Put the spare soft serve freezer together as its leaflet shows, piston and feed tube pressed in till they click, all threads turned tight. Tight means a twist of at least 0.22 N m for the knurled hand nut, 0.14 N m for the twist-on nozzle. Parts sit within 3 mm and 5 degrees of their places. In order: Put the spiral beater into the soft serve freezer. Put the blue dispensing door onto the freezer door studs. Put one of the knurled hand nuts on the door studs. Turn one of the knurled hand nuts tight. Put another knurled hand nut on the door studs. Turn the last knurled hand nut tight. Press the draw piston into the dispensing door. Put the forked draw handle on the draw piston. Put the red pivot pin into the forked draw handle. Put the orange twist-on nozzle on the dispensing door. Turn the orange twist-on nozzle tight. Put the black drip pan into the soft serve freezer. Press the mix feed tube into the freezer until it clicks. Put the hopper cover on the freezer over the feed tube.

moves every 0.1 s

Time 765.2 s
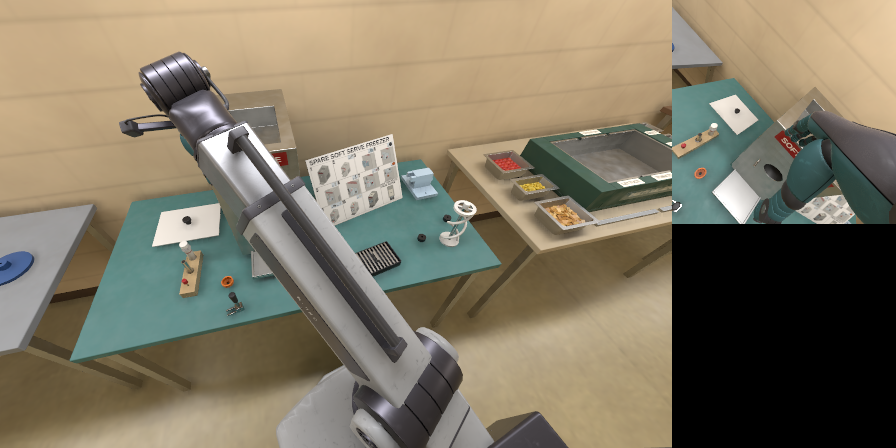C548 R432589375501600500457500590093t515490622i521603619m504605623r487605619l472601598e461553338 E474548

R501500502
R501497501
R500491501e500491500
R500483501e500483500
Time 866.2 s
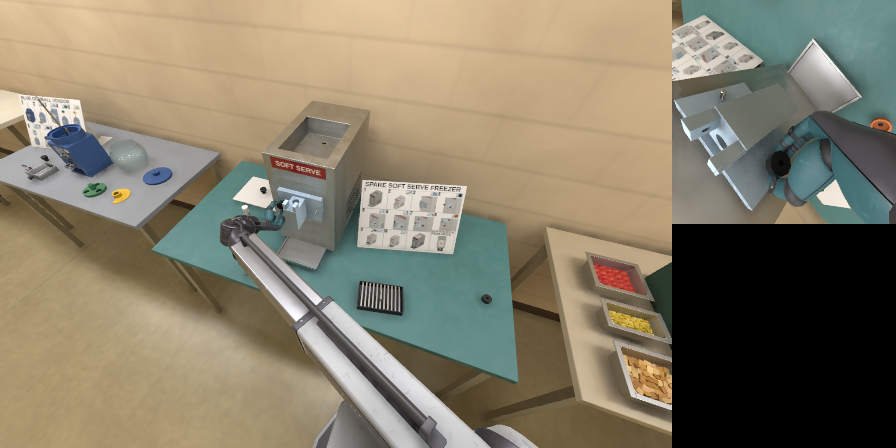C548 R456675426532487594529595504030t515522622i524567623m506568622r491532578l482532570e445651360 E521548

R500500501510500528500t501513497i499496499m500496499r500499496l501500497
R499500500513500537500t502518495i499493498m499493497l502499496
R499500500515500543500t503518495i499492498m499492497r500499496l502499496
R498501500517499546500t503519494i499491498r500499496l502500496
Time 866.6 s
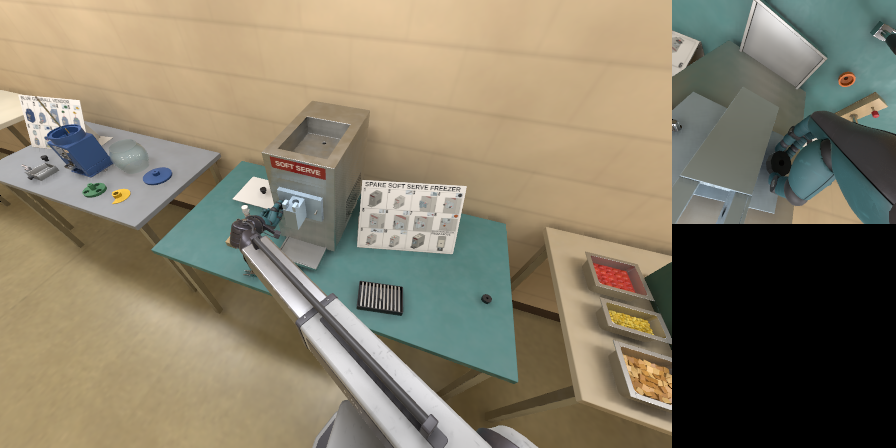C549 R448675427538486591484596521027t514525622i524566622m506566622r492530575l483531566e446649357 E521548

R498501500517499546500r500499496l501500496
R498501500517499546500m500493498r500499496l501499496
R498500500517499546500r500499496l501499496
R497499500516499544500i498493498r500499496l501500496
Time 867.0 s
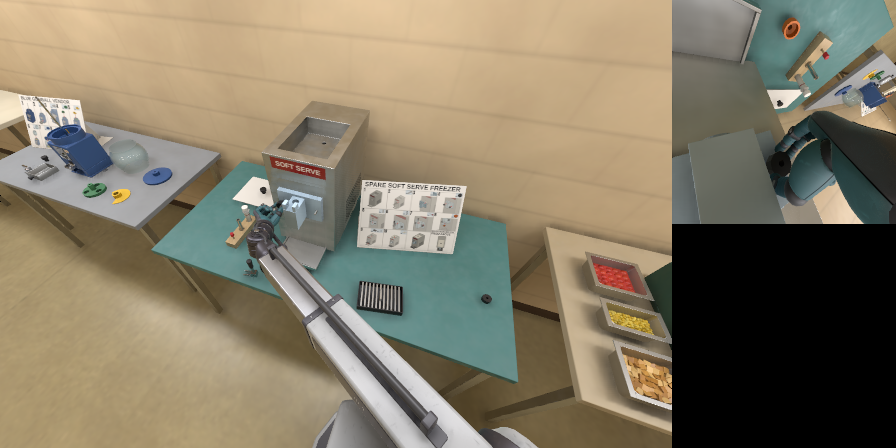C549 R448675427546491588430558542026t513524622i524565622m506566622r492529570l484530561e457654352 E521548

R498499500515499542500i498493499r500499496
R498498500516499542500t504520494r500499496
R499498500517499543500m500494498r500500496l500501499
R500498500517499544500
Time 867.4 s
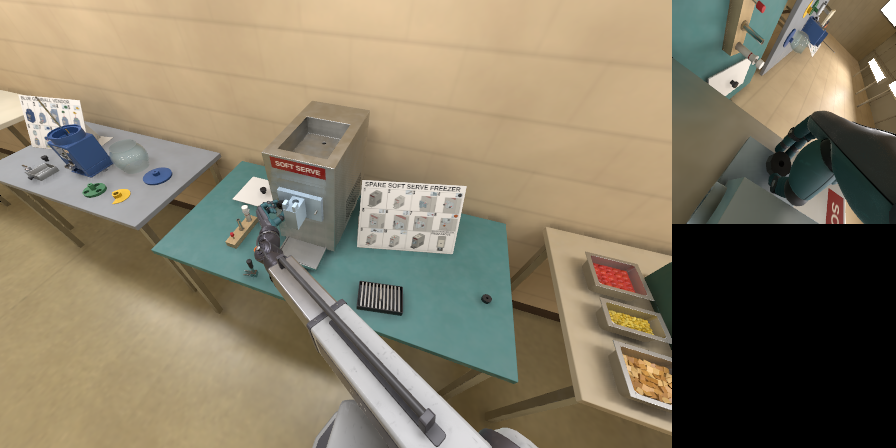C549 R447674427548501588412498548027t513524622i524565623m506566622r492528566l484531558e462663350 E521548

R501498500517500545500
R502498500517500545500t505520494i499493498r500500497
R502499500518500545500
R502500500515500537500
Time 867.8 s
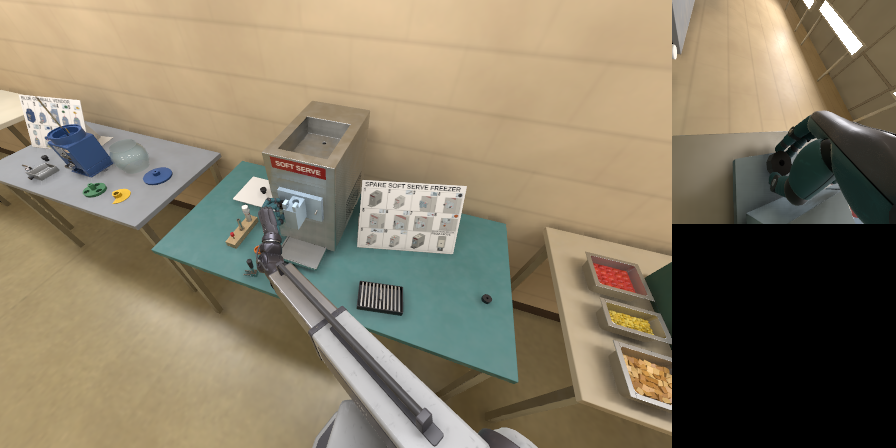C549 R448674427544510589435435539026t514525622i524566623m506567622r492528565l483531557e460675351 E521548

R501500500511501528500t504516495
R501500501507501518500t502507498i499496499m500497499r500500499l500499500
R501500501504501509500t500499500i500499500m500499500r500500501l501500500
R500500500500501499500i500501500m500501500l500501500
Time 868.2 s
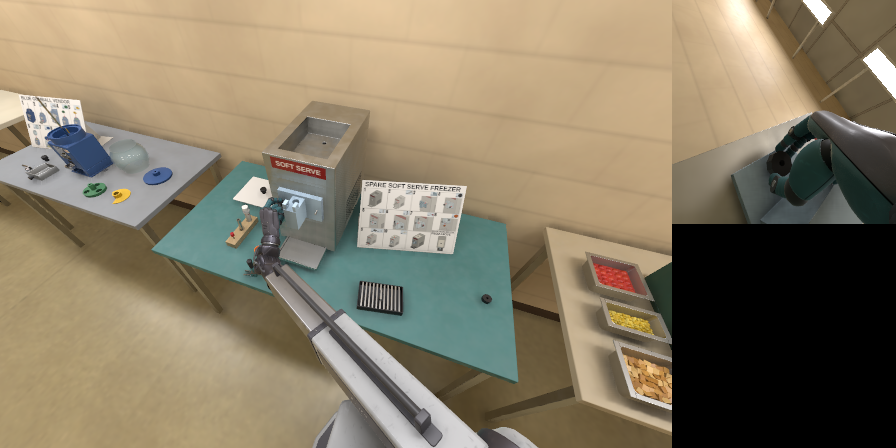C549 R448674427541512590457415531028t513524622i524567623m506567623r492528565l483531556e457680353 E521548

R499500500495501490500t500499500l500501500
R498500500489502479500i500501500m500501500r500500499
R498500499485503468500t501498500i500502500m500502500r500500499
R498500499482504461500t501496500i500506500m500505500r500500502l500500502
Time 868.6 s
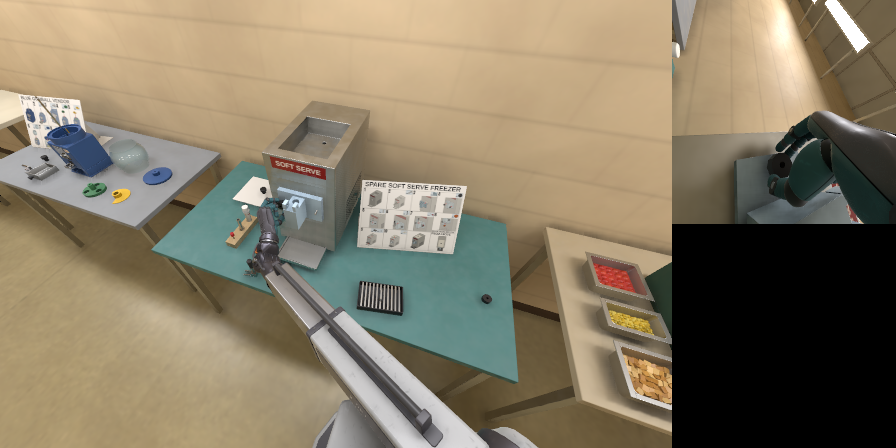C549 R447674426549511587433442545033t514521622i524569623m506570623r492528565l483532556e458674351 E521548

R498500499481504457500t501496500m500505500r499501506l500499506
R498501499481503455500i500504500l500500510
R499502499482503454500t501500500l499500506
R500503500483502454500t500502500r500501503l500500506
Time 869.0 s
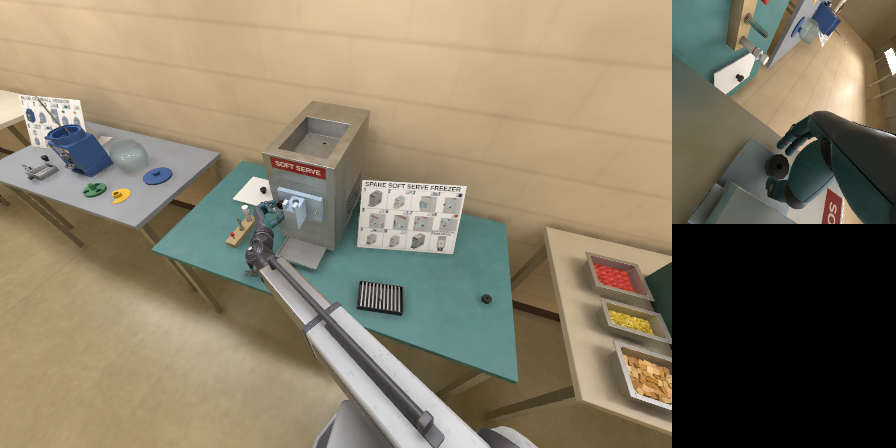C549 R446675426557498582418507557040t515519622i524574623m506574623r491529572l482531564e456664350 E521548

R501503500483501454500t500502500r500501503l500500505
R503502500483501454500r500501503l500501505
R503501500482500454500m500501500r500501503l500501502
R504502500481499454500r500501502l500501502
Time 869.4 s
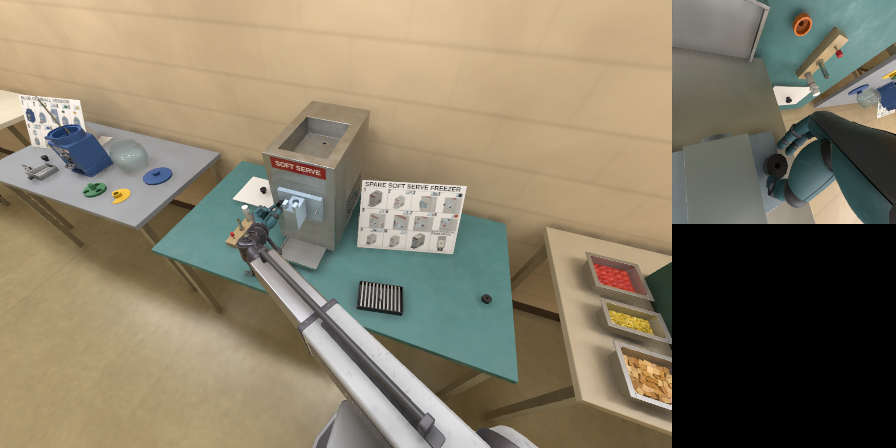C549 R447675425550482585445569547039t515520622i524574623m506574623r492531577l482532568e451657351 E521548

R505501500480498454500l500501502
R505499501480498456500
R505499501479499456500
R505498502479500457500
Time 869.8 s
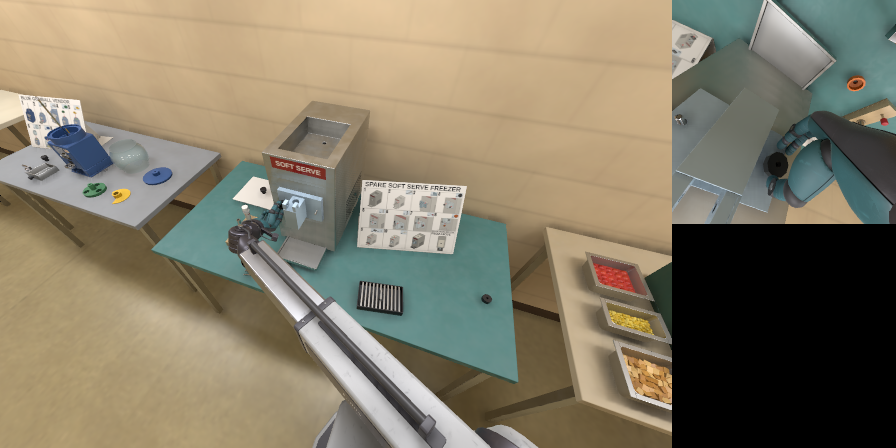C549 R448675426535480592501598521039t515520622i524574623m506575623r492532578l482532570e444653356 E521548

R505497502480501459500
R504498502483501467500
R503498502488502477500
R503498502494502487500
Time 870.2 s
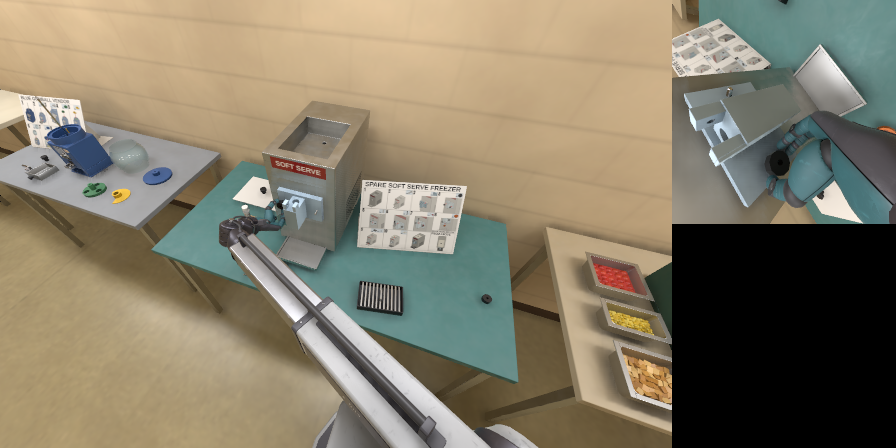C548 R456675426529487595542591499039t515520622i524574623m506575623r492532578l482532570e444652360 E521548

R502499501498501495500
hold
hold
R502500501501500502500t500501500
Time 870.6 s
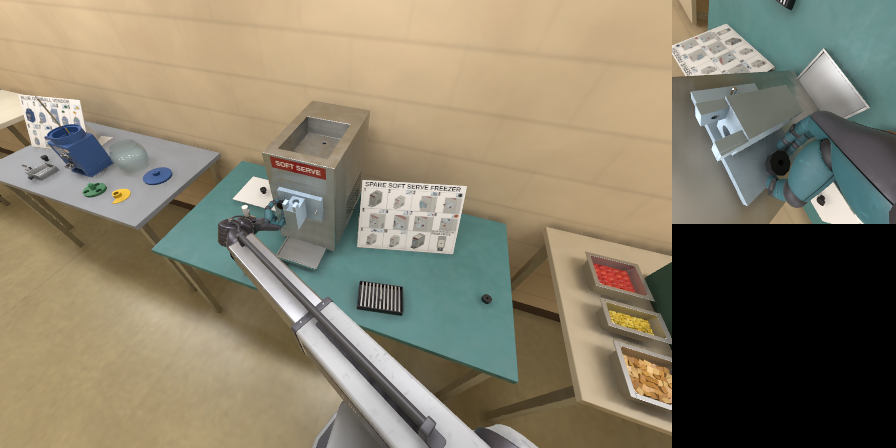C549 R448675426529488595544590498039t515520622i524574623m506575623r492532578l482532570e435652362 E521548

R502500502502500503500t500504500i500497500m500496500
R502500501502500504500t500505500i500496500m500493500
R501500501502500505500t500505500m500495500
R501499501502500507500t500499500i500496500m501495500
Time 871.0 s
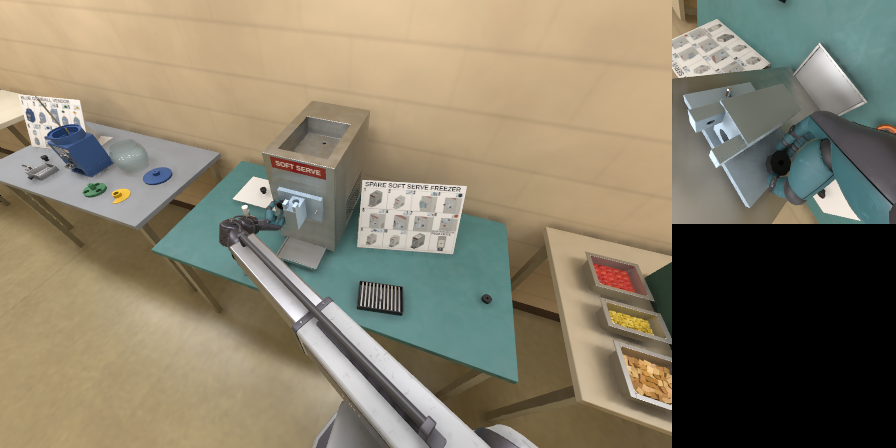C548 R456675426530486594538593501031t515524622i524570623m506569623r492532578l482532570e444652361 E521548

R501500501503500510500t500499500i500496500m501496500
R501500500506500519500i500496500m500497500
R500500500510500528500t501504499i499500500m500499500
R500500500514500537500t501511498i499498500m500497499r500499497l501499499
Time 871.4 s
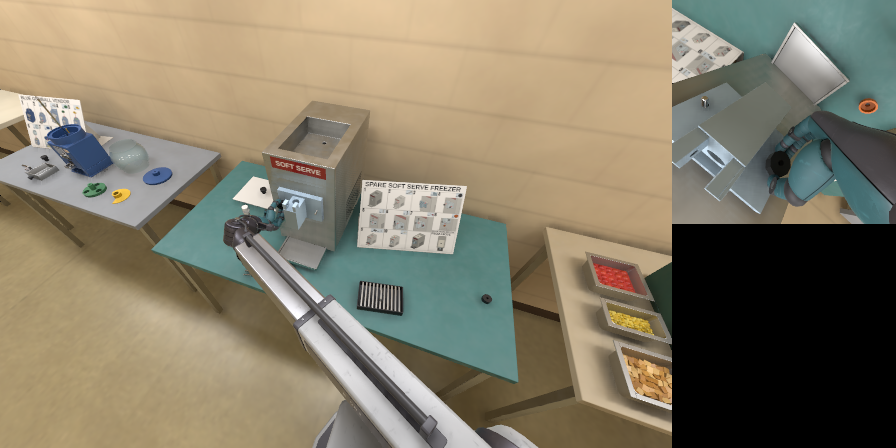C548 R456675426534486593514599510030t514522622i524567623m506566623r492532578l482532570e448650359 E521548

R499500501516500543500t503518495i499495498m500494497r500499496l501499496
R499500500516500545500t504520494i499493498m499492497r500499496l502499496
R499501500516499546500t504521494i499492498m499491497r500499496l502500496
R499501500517499546500r500499496l502500496
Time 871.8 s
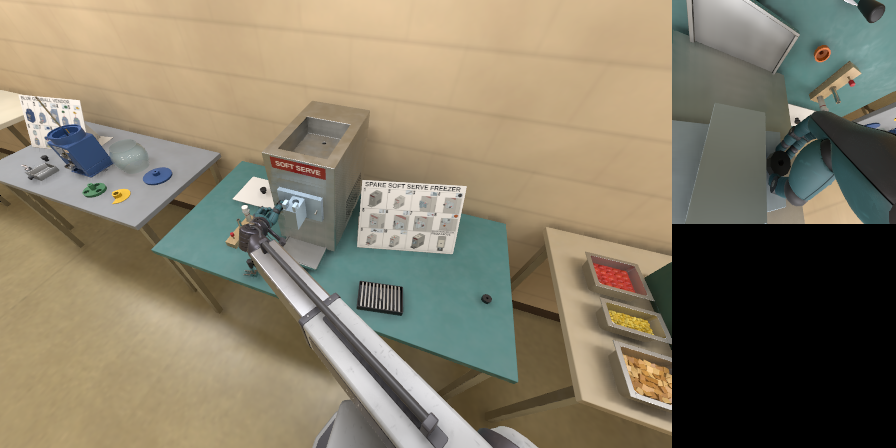C549 R448675427543489589448578535026t513524622i523566622m506564622r492530573l483531565e452650355 E521548

R498501500517499546500r500499496l501499496
R498500500517499545500t505521494m500493497r500499496l500499496
R498499500516499544500r500499496l500499496
R499499500516499544500i500494499r500499496
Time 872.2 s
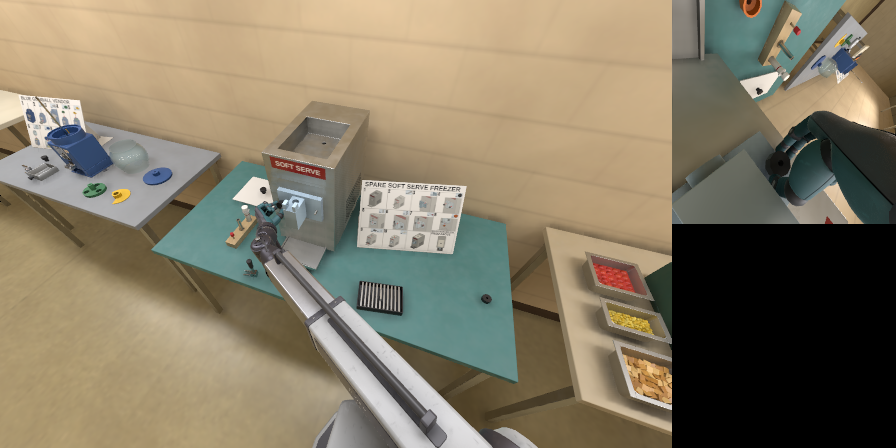C549 R447674427548497588415521548026t513523622i523565622m506564622r492529569l483530559e460658351 E521548

R499499500517499544500r500499496l501501498
R500499500517499545500r500500496
R501499500517499545500
R502500500518500545500
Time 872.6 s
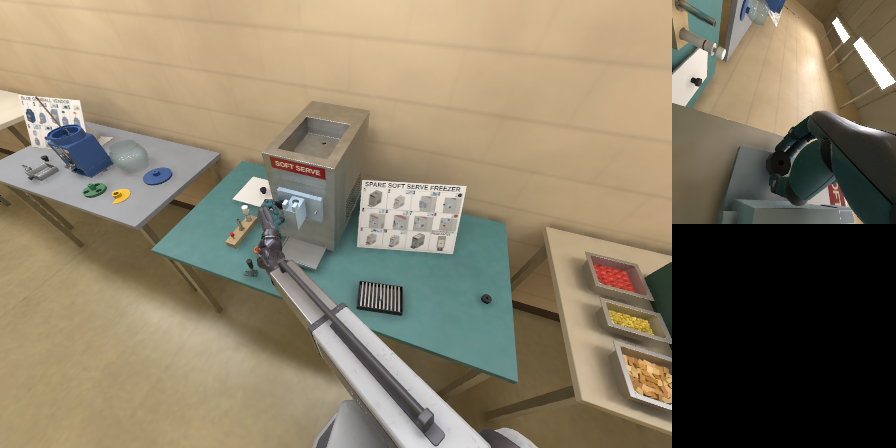C549 R448674427546507588423454544026t513524622i524566623m506565622r492529566l484531557e462669350 E521548

R502500500517500544500t506520493i499493498r500500497l500500499
R501500501514500536500
R501500501511500527500t505517495i499493498
R500501501507500517500t502507499i500497500m500497499r499500500l500500501
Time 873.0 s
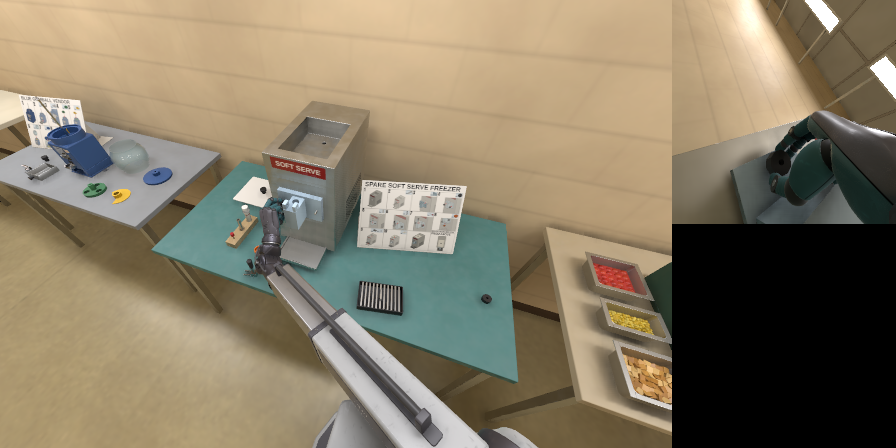C549 R448674427541512590454417532026t513525622i524566622m506565622r492528564l483531556e458679353 E521548

R500501501504501509500t499500500i500500501m500501500r500500501
R499501501499501498500t500499500i500501500
R499500500494501489500m500501500
R498500500489502477500t501499500i500501499
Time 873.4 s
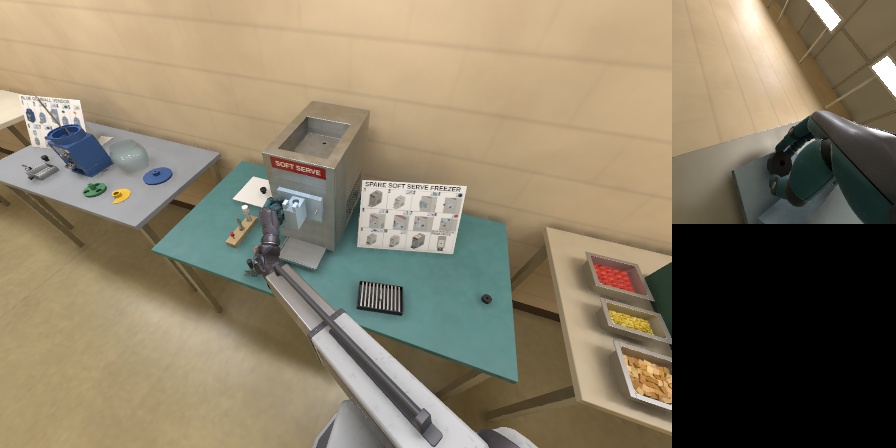C549 R448674427543512589448422536030t512522622i524567623m506568623r492528565l483531557e457678353 E521548

R497500499485503467500t501498500i500503500m500502500
R497500499482504460500t501495500i500506500m500506500r500500503l500500502
R497500499481504457500t502497500m500507500l500500508
R498502499481504455500t502499500i500504500m500505500r499502506l500500506
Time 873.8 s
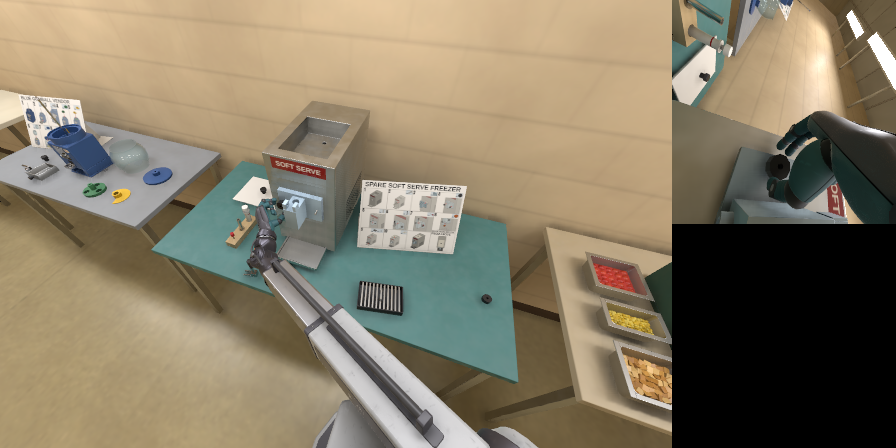C549 R447674426553507584422466552039t513519622i524572623m506573623r492528568l483531559e458668350 E521548

R500502499482503455500t502501500r499502506l499501509
R501502500483502454500r499501505l499501505
R502502500483502454500t500501500r500500504l500501504
R502503500483501454500t500501500r500501503l500501502
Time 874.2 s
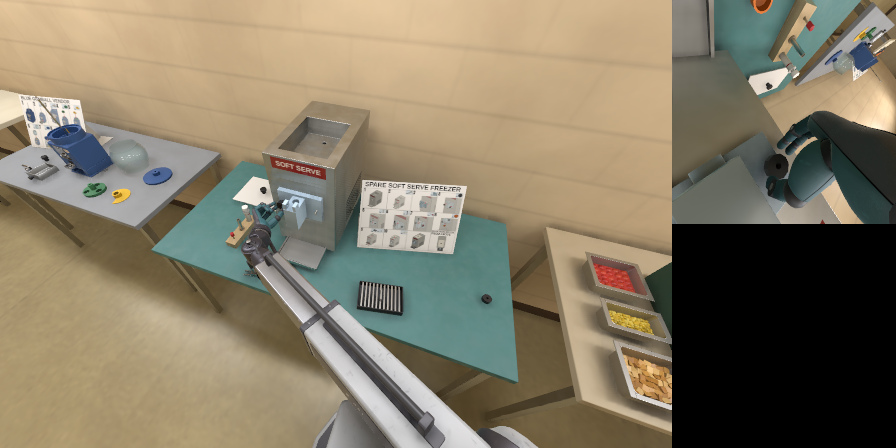C549 R447675426556488582428542555040t515520622i524574623m506575623r492530576l482532567e454660351 E521548

R503502500482500454500l500501502
R504502500481499454500r500501502l500501502
R505500500480498455500l500500503
R506499501479499455500
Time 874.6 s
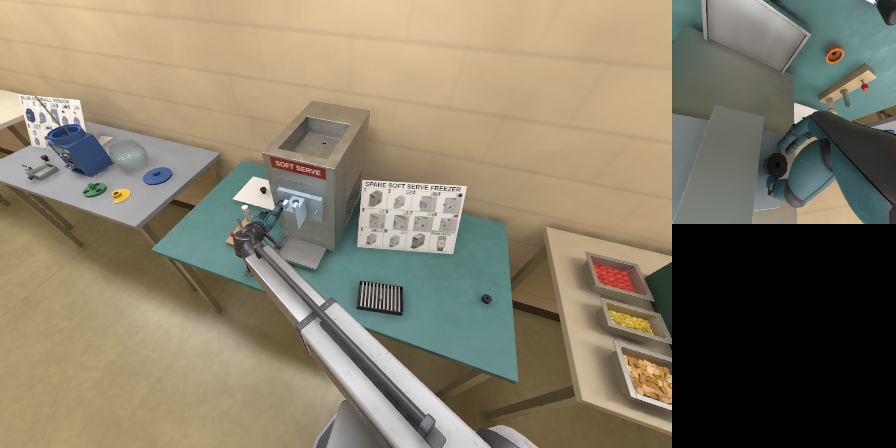C549 R447675426542478588472589535039t515520622i524574623m506575623r492531578l482532570e448655353 E521548

R506499501479499455500
R505498502479500457500
R505497502480501460500
R504498502484502468500
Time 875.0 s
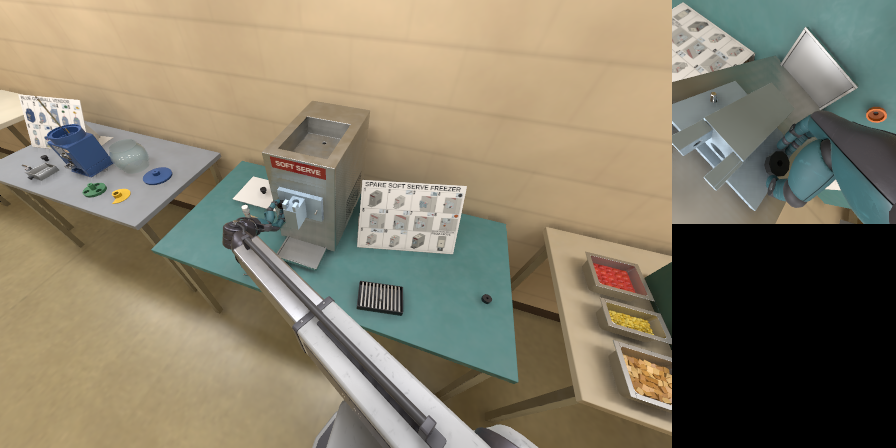C549 R448675426530484594530595507039t515520622i524574623m506575623r492531578l482532571e439652359 E521548

R503498502488502477500
R502498502494502488500
R502499501498501496500
hold
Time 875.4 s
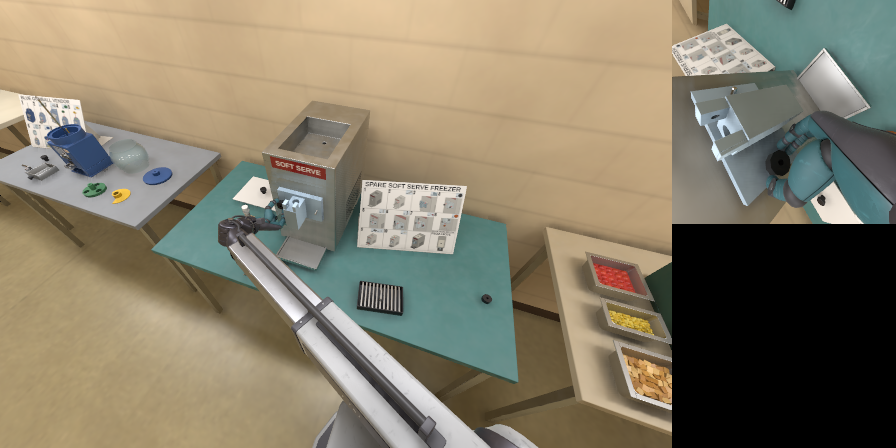C548 R456675426529488595544590498039t515520622i524574623m506575623r492531578l482532571e443652361 E521548

hold
R502500501501500502500t500501500
R502500502502500503500t500505500i500497500m500496500
R501499502502500504500i500493500m500493500
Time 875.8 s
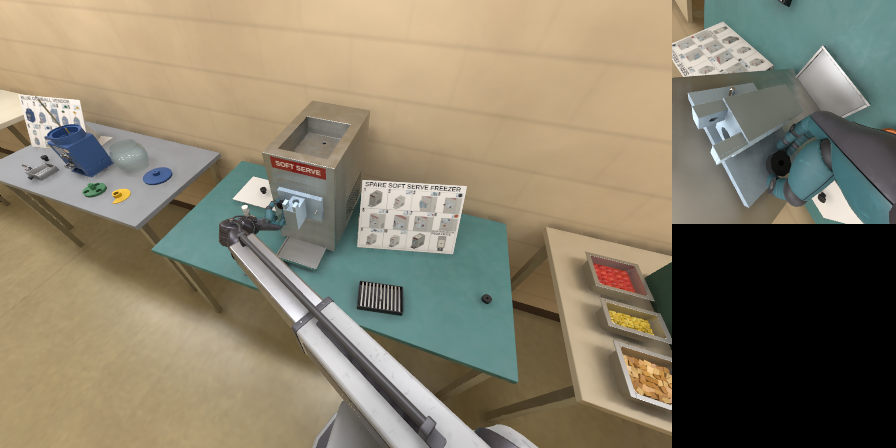C548 R457675426530487595542591500035t515523622i524573623m506573623r492531578l482532571e443652361 E521548

R501499501501500505500t500505500i500495500m500496500
R501500500502500507500t500499500i500497500m500496500
R501500500504500510500i500496500m500496500
R501500501507500518500m500496500
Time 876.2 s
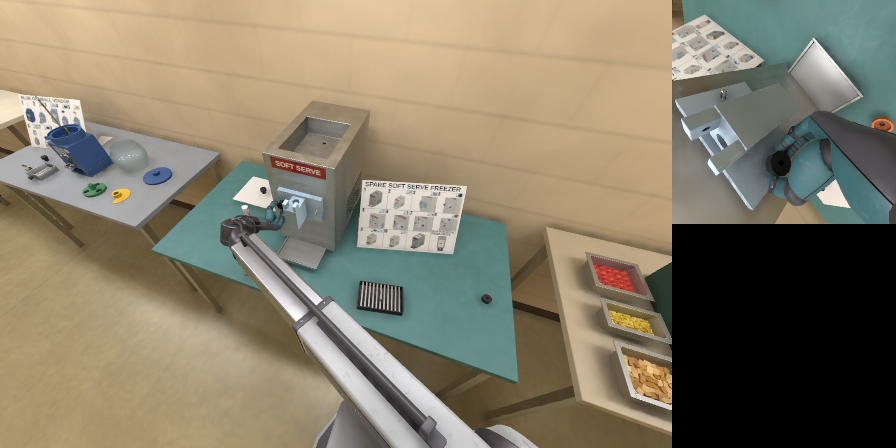C548 R456675426532486594530595504030t515522622i524568623m506567623r492531578l482532571e445651360 E521548

R500500501510500528500t501506499i499500500m500499500r500500499l501500500
R499500500513500537500t501513497i499497499m500497498r500499496l501500497
R499500500515499543500t502519494i499493498m500494497l502499496
R499500500516499545500t503519494m500494497r500499496l502499496
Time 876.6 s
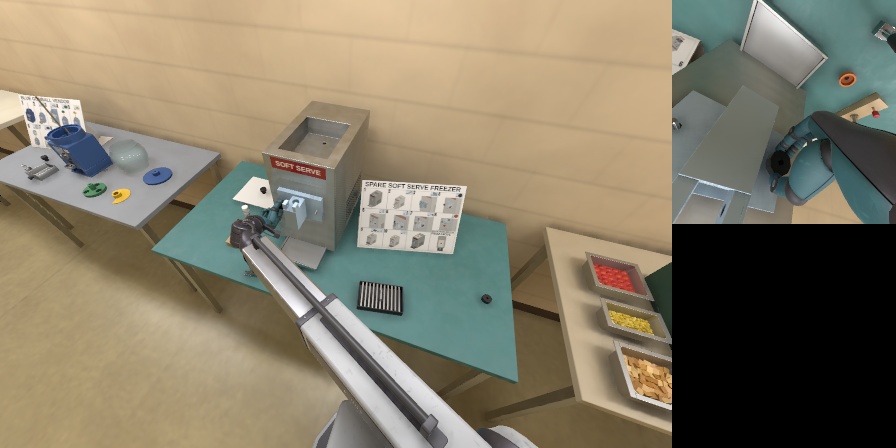C549 R448675427539486591477594524026t513525622i523566622m506565621r492531575l483531567e446649357 E521548

R499501500517499546500t504520494i499493498m500494498r500499496l502499496
R499501500517500546500i499493499r500499496l501499496
R498501500517499546500r500499496l501499496
R498500500516499545500r500499496l501499496
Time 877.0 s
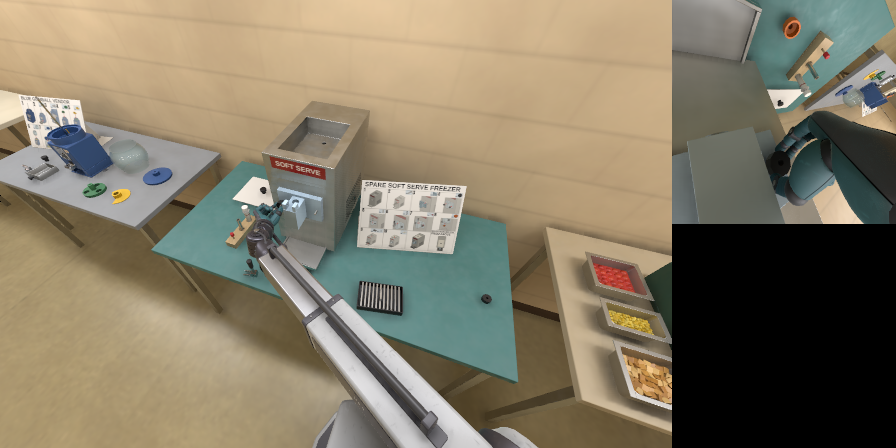C549 R448675427546491588431559542025t512525622i523565623m506564621r492529572l484530563e457654352 E521548

R498500500516499543500t505520494r500499496
R499499500516499542500t506520494r500499496l500500498
R499499500516499542500r500499496
R500499500517499544500
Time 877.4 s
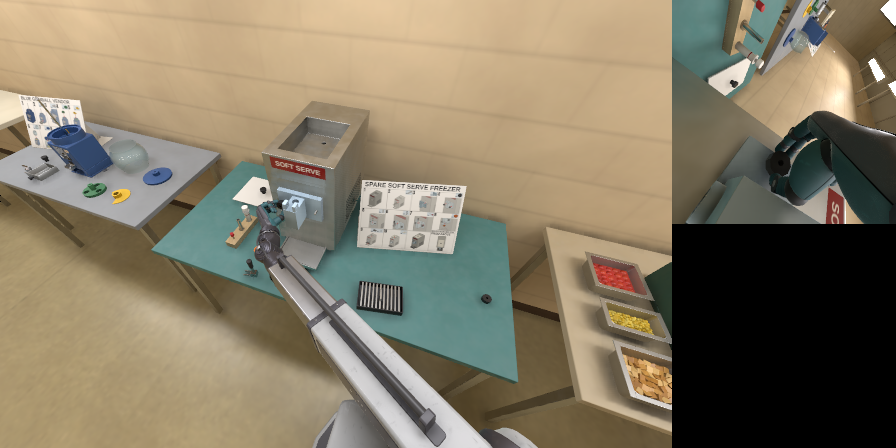C549 R447674427548502588413489548025t512525622i523565623m506564621r492528567l483530559e462663350 E521548

R501499500518500545500t506520494r500500496l500501499
R501499500518500545500
R502500501517500544500
R502500501514500537500
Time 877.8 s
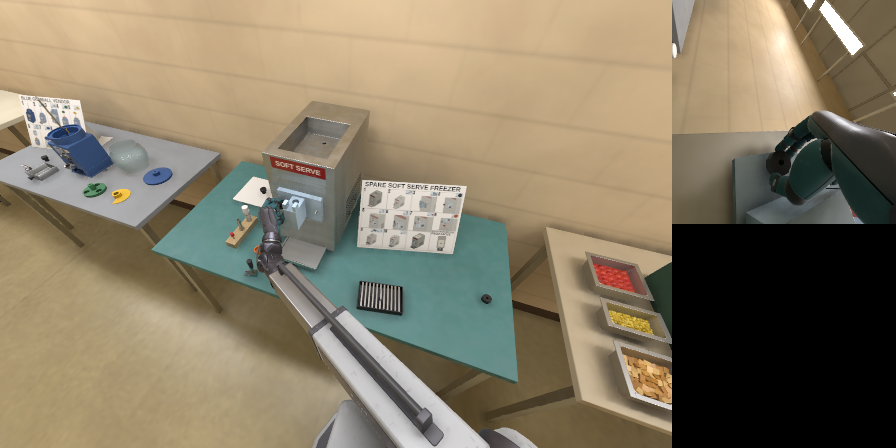C549 R448674427543511590440430537025t513526622i524566623m506565622r492528565l483531557e460675352 E521548

R501500501511500528500t506517495m500495499l500501500
R500501501508501518500t503508498i500497499m500498499r500500499l501500500
R500501501504501509500t500499500i500499500m500500499r500500501l500499500
R499501501499501499500i500501500m500500499r500500501
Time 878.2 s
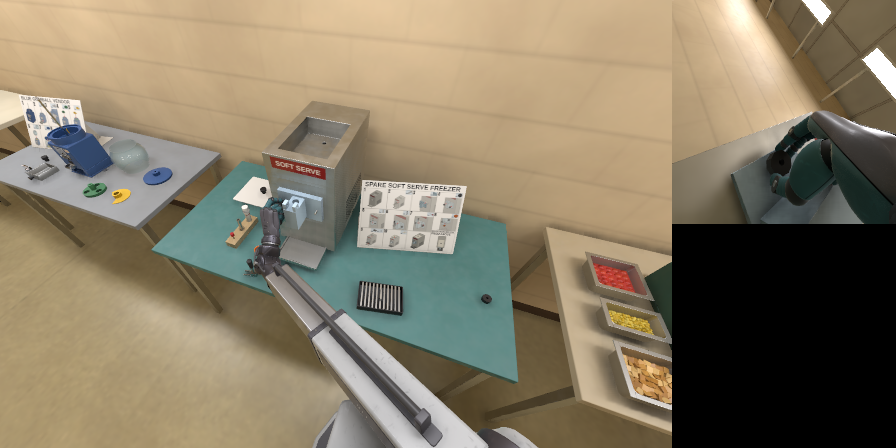C549 R448674427541512590457415531028t511524622i524567623m506566621r492528565l483530557e457680353 E521548

R499500501495501490500t501499500m500501500
R498500500490502478500t501499500i500501500l500501500
R497500499485503468500t501499500i500502500m500502500r500500499
R497500499482504461500t501495500i500506500m500505500r500500502l500500502
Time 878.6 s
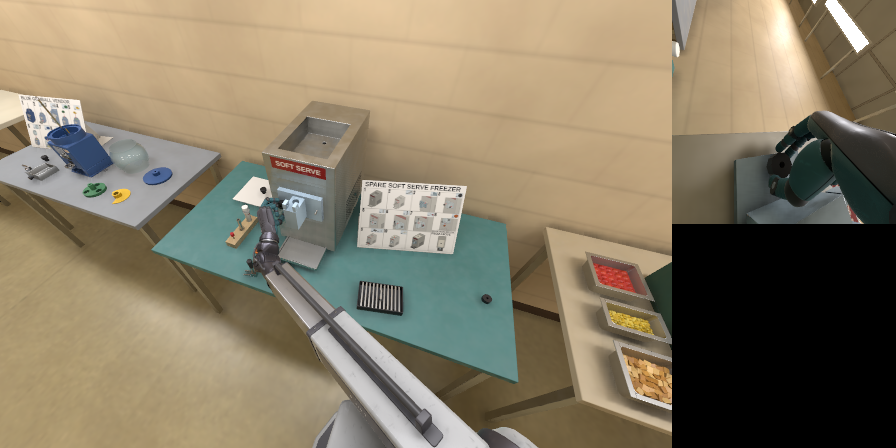C549 R447674426549511587432442545032t513522622i524569623m506569622r492528566l482531557e458674351 E521548

R498500499481504457500t502496500i500506500m500506501r500500504l500500506
R499501499481504455500t503497500r499502509l500499507
R499502499482503454500t502501500l500501508
R500503500483502454500l500501505
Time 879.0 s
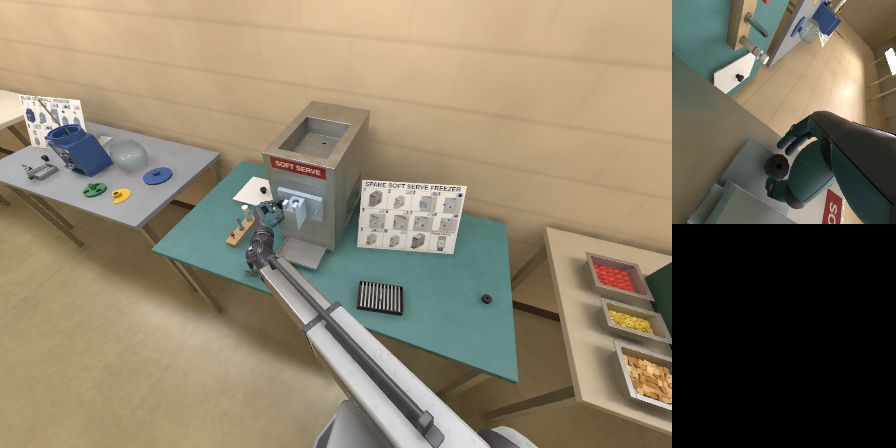C549 R446675426557497582418507557040t515519622i524574623m506574623r492530574l482530566e456664350 E521548

R501503500483502454500t500502500r500501503l500502505
R503503500483501454500r500501503
R503502500482500454500
R504501500481499454500l500501502
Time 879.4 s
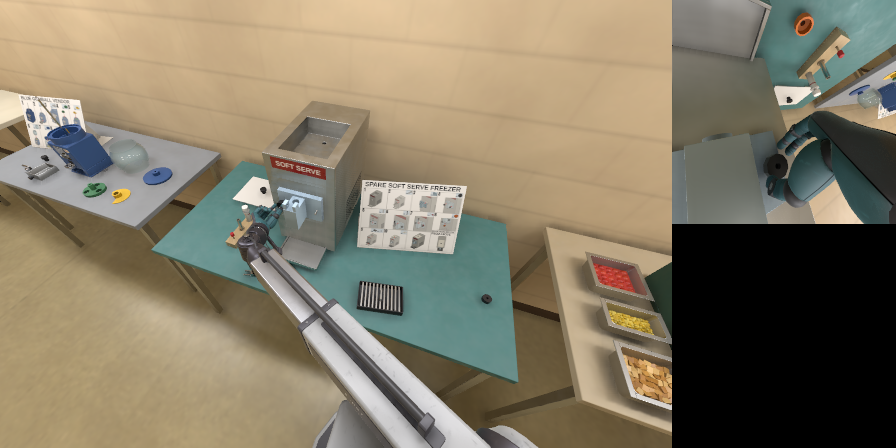C549 R447675426550481584445569548039t515520622i524574623m506574623r492531578l482532569e451657352 E521548

R505500500481498455500
R506499501480499455500
R506499501479500456500l500500501
R505498502478500457500
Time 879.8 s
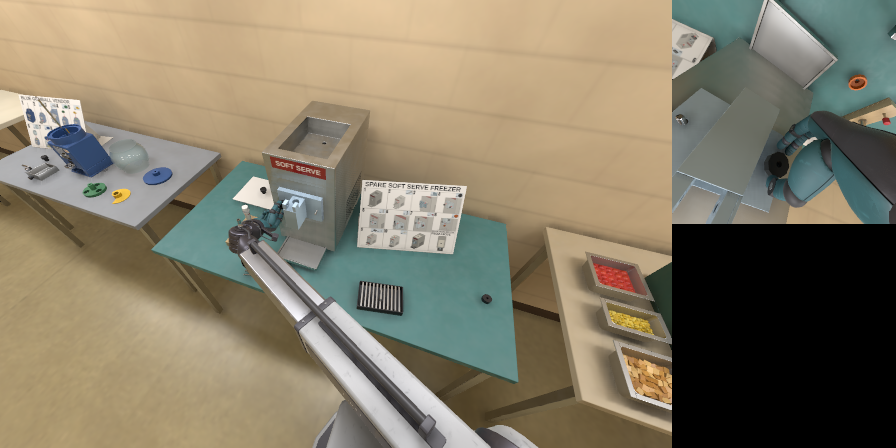C549 R448675426535480591501598521039t515520622i524574623m506574623r492531578l482532570e444653356 E521548

R504497502479501459500
R504498502483501467500
R503498502488502477500
R503499502494502487500
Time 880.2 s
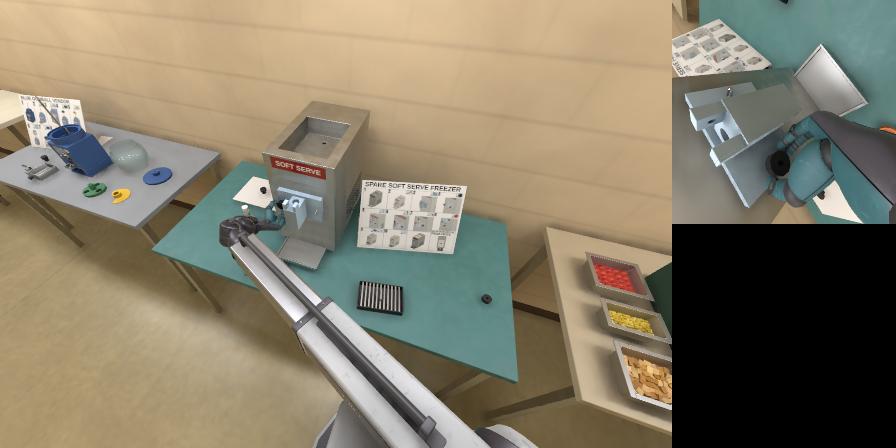C548 R456675426529487595542591499039t515520622i524574623m506574623r492531578l482532570e444652360 E521548

R502499501498501495500
hold
hold
R501500501501500502500t500501500
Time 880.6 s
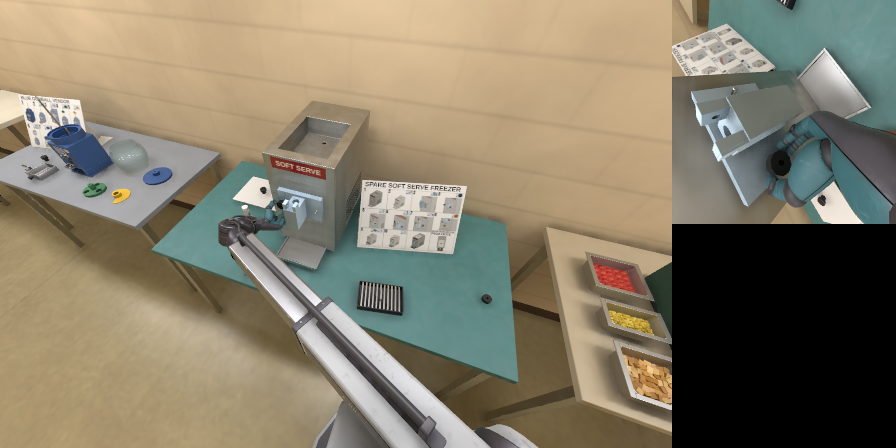C549 R449675427529487595544590499039t515520622i524574623m506574623r492531578l482532570e435652362 E521548

R501500501501500504500t500505500i500496500m500496500
R502500501502500504500t500505500m500495500
R502500501502500505500t500505500i500495500m500495500
R501500501502500507500t500499500i500495500m500495500
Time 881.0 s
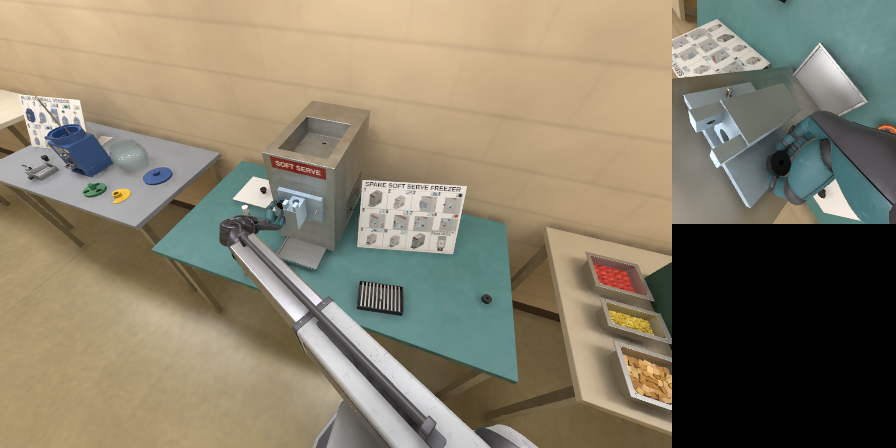C548 R456675426530487594538593501031t515523622i524569623m506569623r492531578l482532570e444652361 E521548

R501500501503500510500i500495500m500496500
R501500501506500518500t501505499i500499500m500499500
R500500500510500527500t501512497i499499499m500498498r500499497l501500498
R499500500514500537500t501512497i499498499m500497498r500499496l502499496
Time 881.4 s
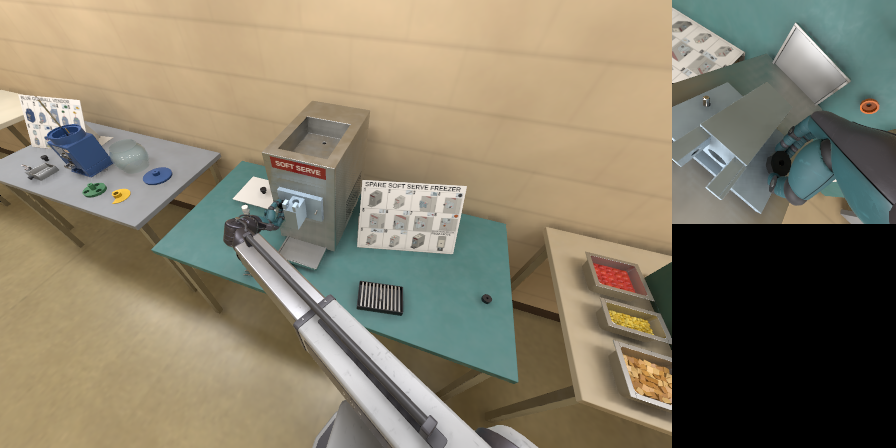C549 R449675427534486593508599512028t514524622i524567623m506567622r492531577l482532569e441650360 E521548

R498500500516500543500t501512497i499496499m500495498r500499496
R498501500516499545500t502513496i499494499m500494498r500499496l502499496
R498501500517499546500t502515496r500499496l501499496
R498500500517499546500t502517495i499494499m500493498r500499496l501499496
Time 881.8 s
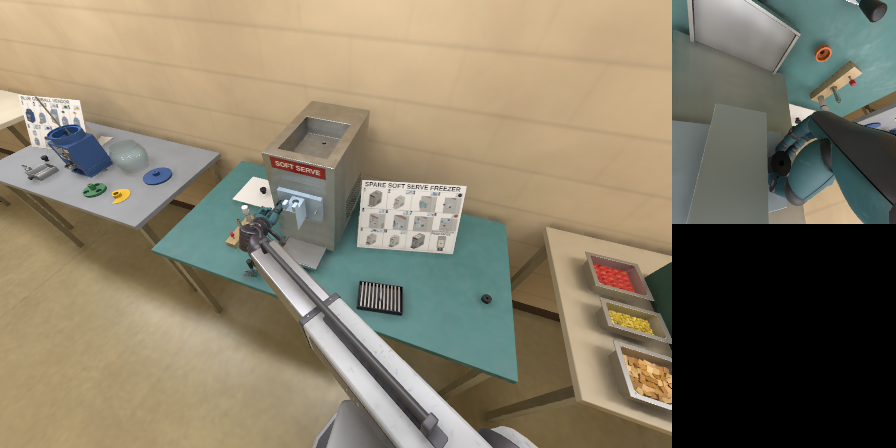C549 R448675427544489589448578535027t514524622i523566622m506566622r492530573l483530563e452651355 E521548

R498500500517499546500t502518495i499494499r500499496l501499496
R498499500517499545500r500499496l501500497
R498498500517499544500m499494498r500499496
R498498500517499544500r500499496l500500498
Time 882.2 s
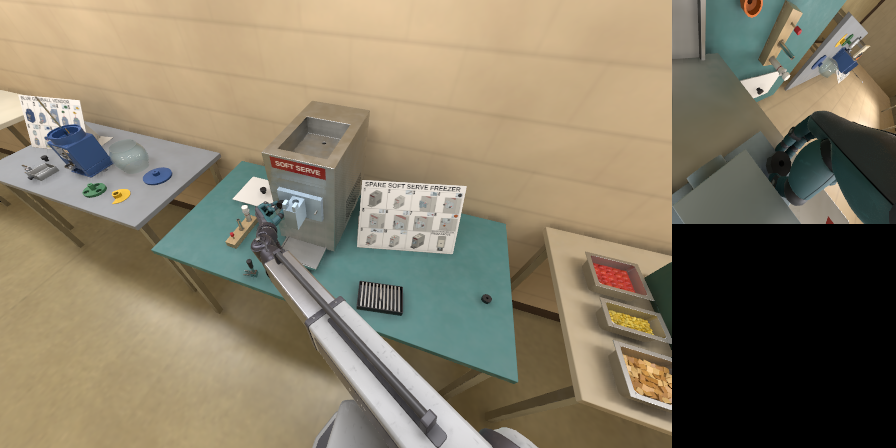C549 R448675427548497587415521548027t514524622i523566623m506566622r492528569l484530559e460658351 E521548

R499498500517499544500r500500496l500500498
R500497500517499544500
R501498500518499544500
R502498500518500545500r500500497l500501499
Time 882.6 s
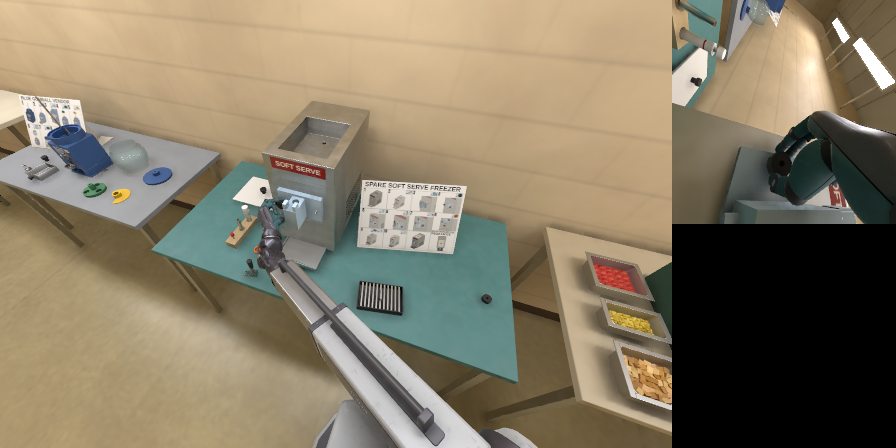C549 R448674427546507588423454544027t513525622i523566623m506566622r492528566l483530557e462670351 E521548

R502498500517500543500
R502499500514500536500
R502499500511500527500t503515496m500494498
R501500500507501517500t501506498i500498499m500497499r500500499
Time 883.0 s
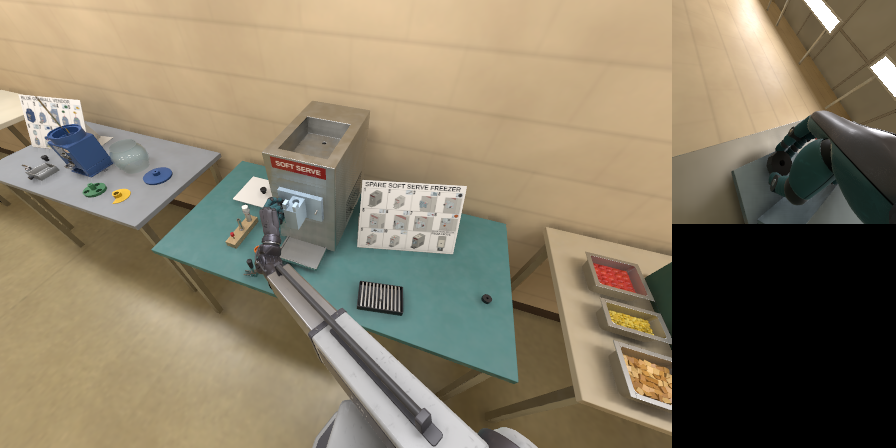C549 R448674427541512591454417532027t514525622i523566623m506567622r492528564l483531556e458678353 E521548

R501500500504501508500t500499500i500500499m500500499r500500501
R500500500499501498500i500501500m500501500
R500500500495501489500t500499500
R498499499489502477500t500499500i500501500
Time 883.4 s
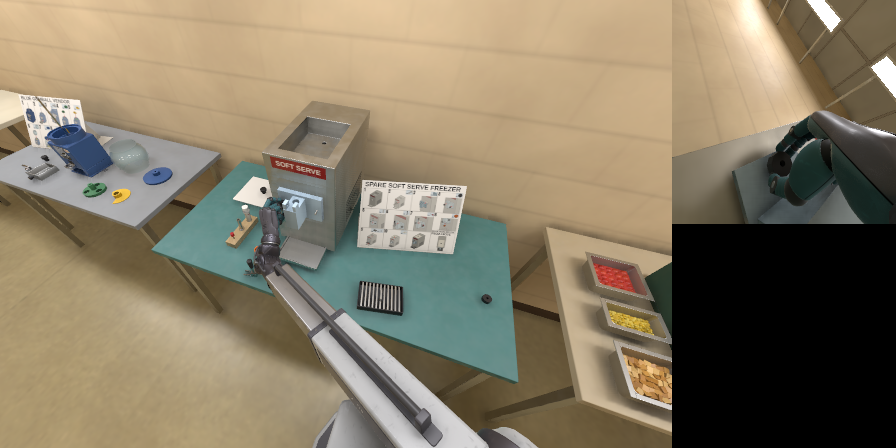C549 R448674427543512589448422535030t513523622i523568623m506569622r492528565l483531556e457679353 E521548

R498499499484504467500t500498500i500502500m500502500
R497500499482504460500t501496500i500505500m500505500r500500502l500500502
R497500499481504457500i500505500m500505500r499501506l500500508
R498502499481504455500m500504500l499500506
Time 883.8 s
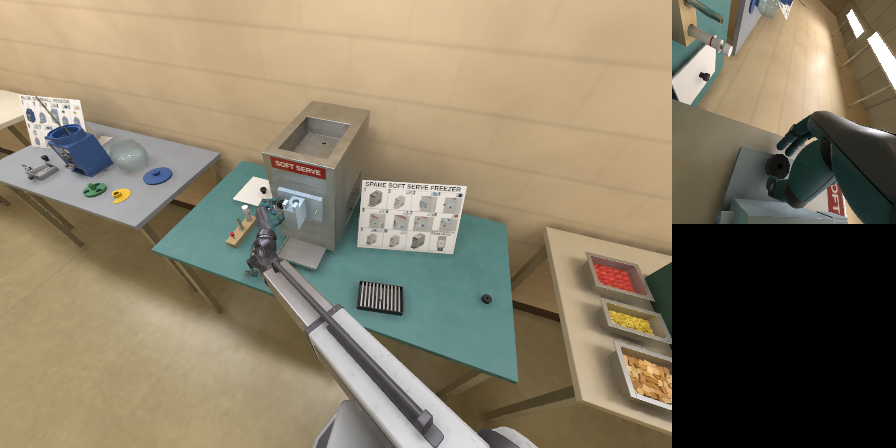C549 R447674426554507584422466552038t514519622i523572623m506573622r492528568l483531559e458668350 E521548

R500502500482503454500t501501500r500500505l499501508
R501503500483502454500i500501501r500501503
R501503500483501454500r500501503l500501504
R502502500483501454500i500501500r500501503l500501502
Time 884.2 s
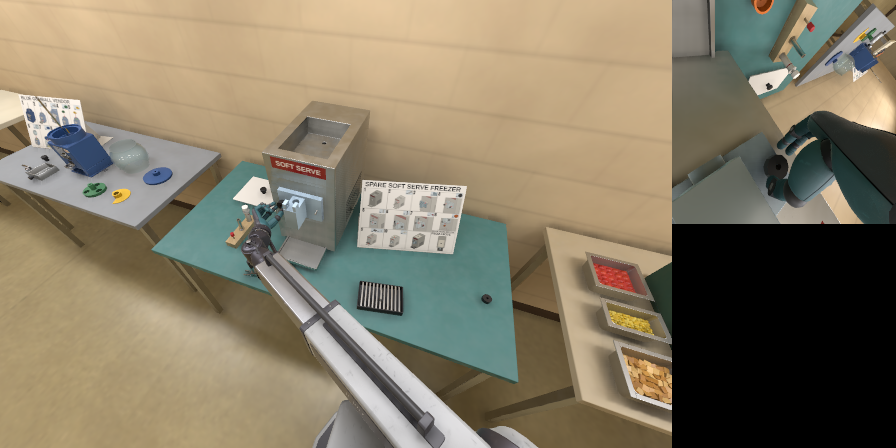C549 R446675426555488583428542555039t515520622i523574623m506574622r492530575l482532567e454660351 E521548

R504501500482500454500r500501503l500501502
R505502500481499454500l500501502
R505501500480499455500r499501502l500500503
R505499501479499455500
